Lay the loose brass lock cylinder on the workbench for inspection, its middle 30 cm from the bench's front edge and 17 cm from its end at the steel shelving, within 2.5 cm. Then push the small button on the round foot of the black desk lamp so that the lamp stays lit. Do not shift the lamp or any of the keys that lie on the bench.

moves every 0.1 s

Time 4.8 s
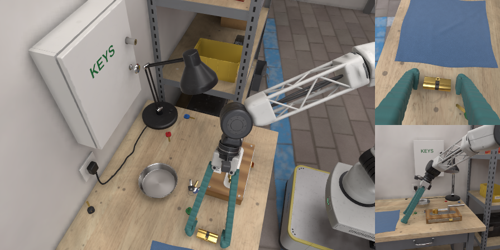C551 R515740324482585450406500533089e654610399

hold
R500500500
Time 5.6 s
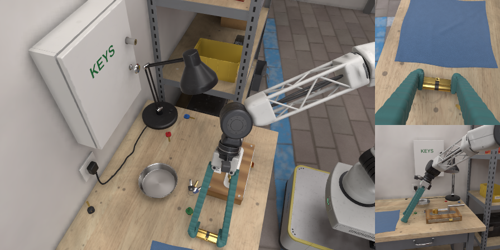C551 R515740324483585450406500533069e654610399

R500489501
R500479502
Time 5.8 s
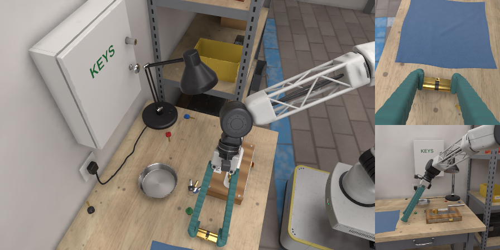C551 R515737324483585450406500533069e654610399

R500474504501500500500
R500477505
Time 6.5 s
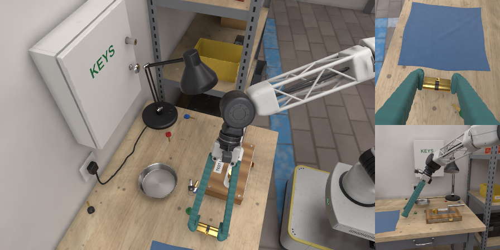C551 R515730325483585451406500533069e656609400

R501493510500503500500
R502488521500506500500
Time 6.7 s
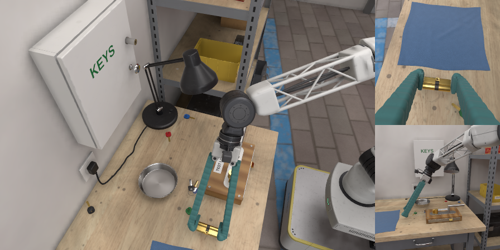C551 R515729327482585451406500534069e657608400

R503486536500511500500
R503490546501514500500
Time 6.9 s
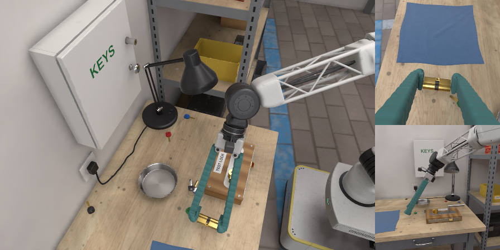C551 R516726333479585452409500541069e662606403

R504490553501516500500
R504491554501518499500
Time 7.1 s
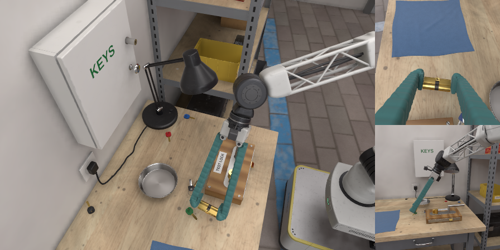C551 R517724344473584454414500551069e669604406

R504493553502519499500
R503494552502519499500
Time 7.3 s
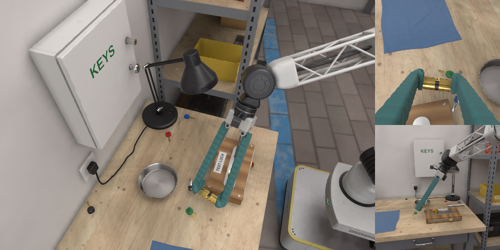C551 R517723356467584458422501562069e676602409

R503495551502519500500
R503496551502519500500
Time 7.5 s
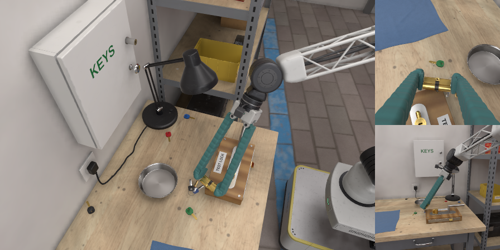C551 R518722366462584462431501572069e682600410

R503496550502520499500
R502497550502520499500
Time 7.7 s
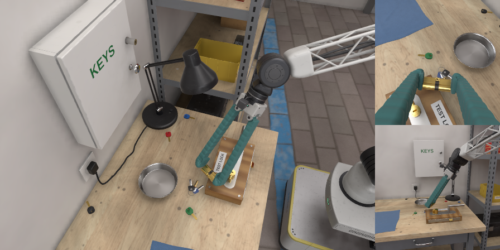C551 R519721377457585468441501581069e688599411

R501499550502519499500
R501500552502519500500
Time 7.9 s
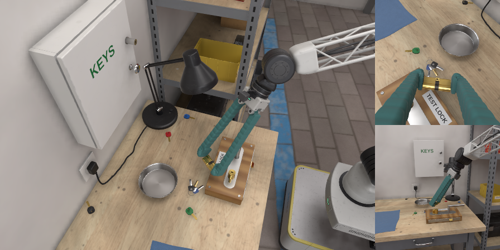C551 R519721387454585474453501588069e692598412

R499503553502520500500
R498504554501519500500
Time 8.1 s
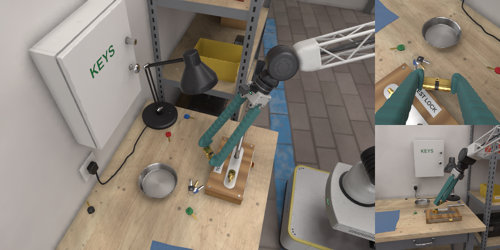C551 R519721398450585481465501594069e696598413

R494509554501518499500
R490515551502517499500
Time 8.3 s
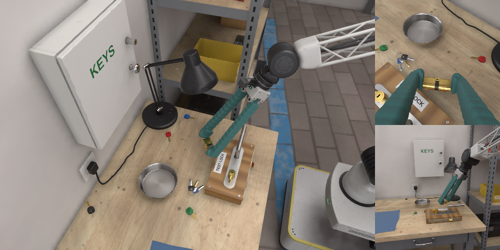C551 R519723410449585486477502597069e696597414

R489523544502513499500
R490528535502509500500
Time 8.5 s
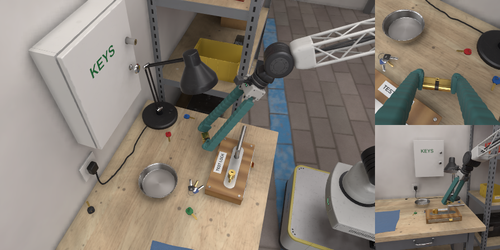C551 R517727419448585492487501599069e693598415

R494530521
R498527507
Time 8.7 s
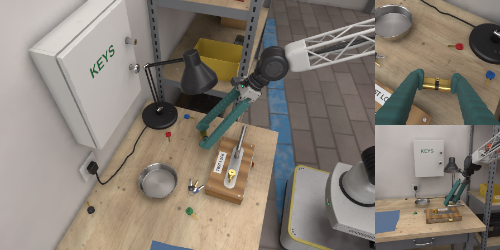C551 R515734425448585494490501600069e690599416

R500520500
R501512499
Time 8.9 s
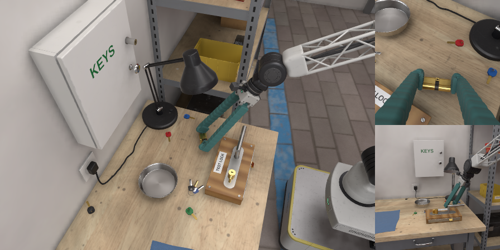C551 R515739425448585495491500600069e688599416

R500505499
hold
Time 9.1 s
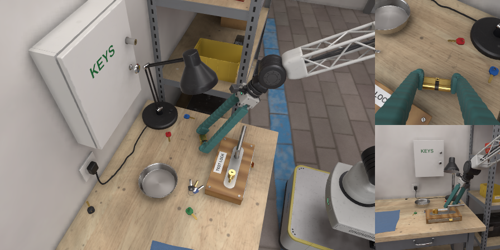C551 R515740425448585495491500600069e687599416

R500500500
hold
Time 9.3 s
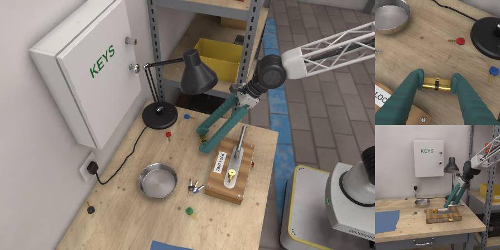C551 R515740425448585495491500600069e687599416

hold
R500500500500500500515
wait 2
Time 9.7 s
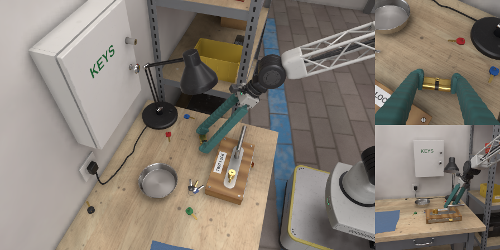C551 R515740425448585495491500600069e687599416

hold
hold
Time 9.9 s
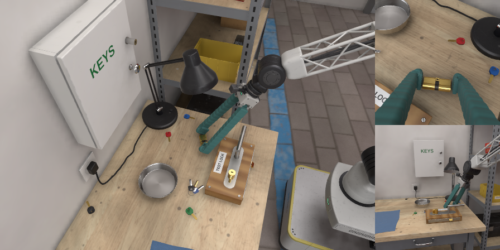C551 R515740425448585495491500600079e687599416

hold
R500500500
hold
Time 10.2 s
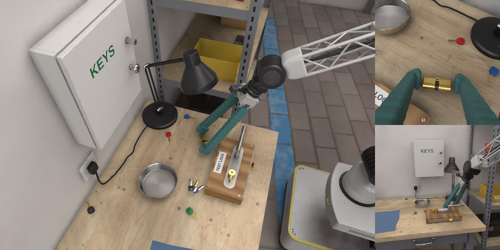C551 R515740425448585495491500600084e687599416

R501495500
R502486500
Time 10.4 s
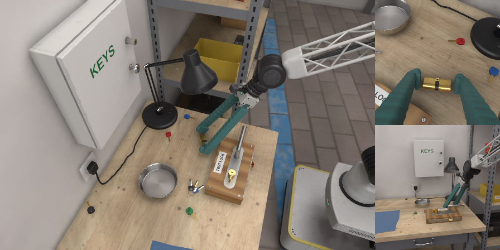C551 R515739424448585495491500600084e688599416

R505480501
R508480501
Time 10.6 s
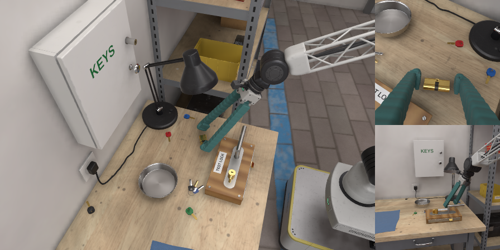C551 R516734425448585495491500600084e690598415

R508485501
hold
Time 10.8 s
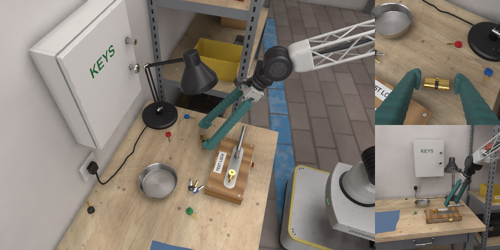C551 R518732425448585495491500600084e693598415

R501499500
hold
hold
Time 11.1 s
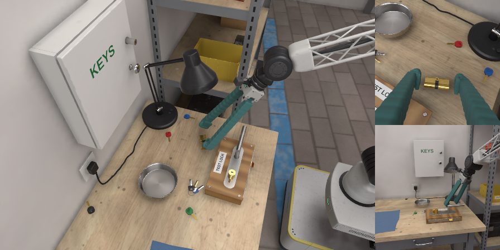C551 R518732425448585495491500600084e693598415

R501496510499501500460
R501493522499502500460
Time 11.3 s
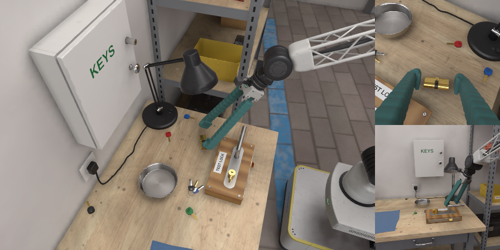C551 R518731426448585495491500600084e693598415

R498490535500502501460
R493490541500503501460
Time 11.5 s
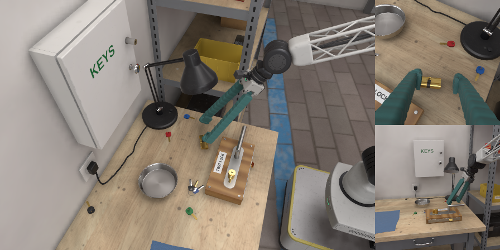C551 R518729433447585495492501600075e693598417

R487492544501504501460
R481496542501505500460
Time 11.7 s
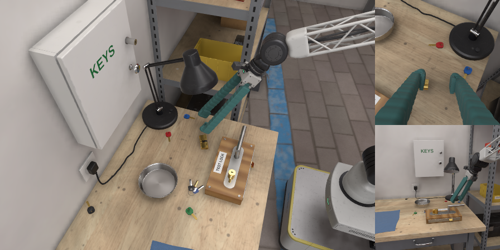C551 R516727442447585496495501600057e691598419

R474499539501505500460
R470500536501505501460
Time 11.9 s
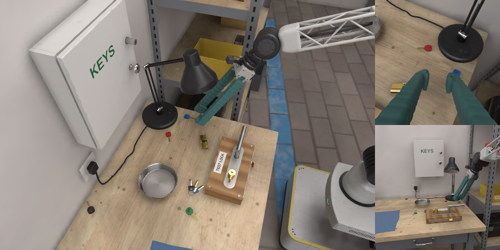C551 R511727450447585498498502600039e685600421

R466501532501505502461
R464501530501505502500
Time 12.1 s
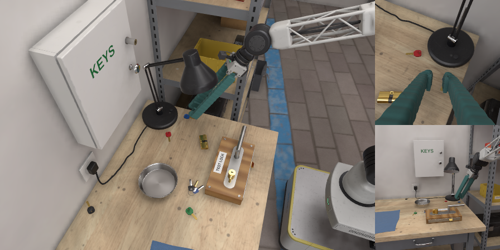C551 R504727457447585499501502600021e679601424

R461501526501505502500
R460501523501505502500
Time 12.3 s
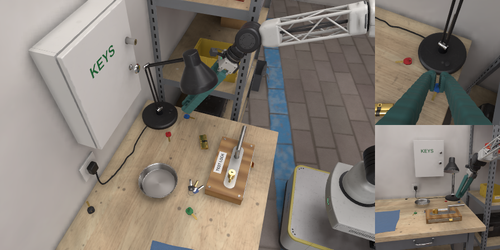C551 R496727463447585501504502600003e671604427

R459504520
R460509516501502501500
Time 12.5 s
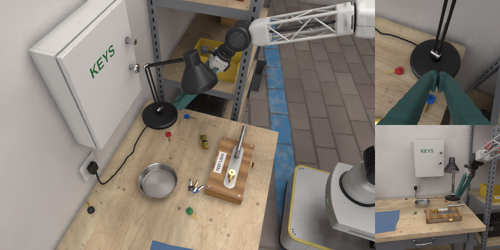C551 R487728468447584502506501600000e663607429

R471515510
R483518504
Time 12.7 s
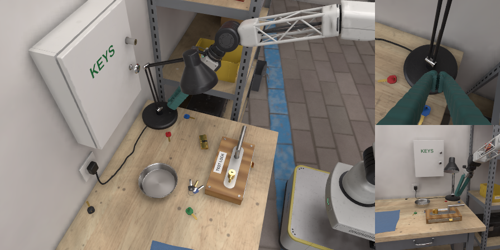C551 R480731470447585503507501600000e656610431

R493515501
R498511500
